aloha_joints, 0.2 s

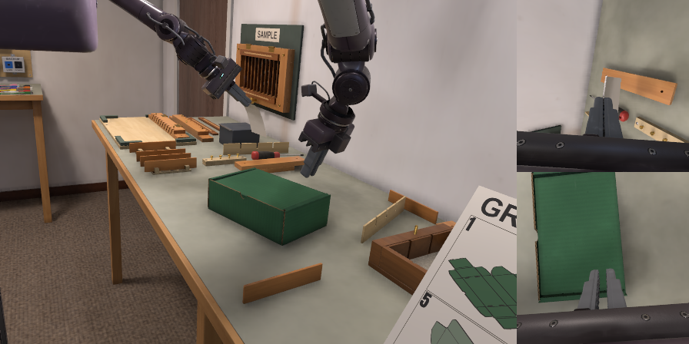R joints 91 31 -119 76 -49 26 33, 542 -128 129, -9 37 -93, 96 30 2, 9. L joints 92 70 -121 113 -13 -28 24, 579 258 211, 75 -16 -65, -66 -9 -74, 0. Torso joints 832. Base. Camera 28 -815 394, 47 83 -31, 88 -47 7
[1.613, 1.220, -2.109, 1.974, -0.233, -0.495, 0.418, 0.00, 1.588, 0.547, -2.083, 1.324, -0.852, 0.452, 0.568, 0.08, 0.832, 0.000, 0.000, 0.000]

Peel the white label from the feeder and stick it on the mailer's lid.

[1.595, 1.124, -2.102, 2.058, -0.264, -0.671, 0.531, 0.00, 1.589, 0.548, -2.083, 1.326, -0.853, 0.452, 0.568, 0.09, 0.831, 0.000, 0.000, 0.000]
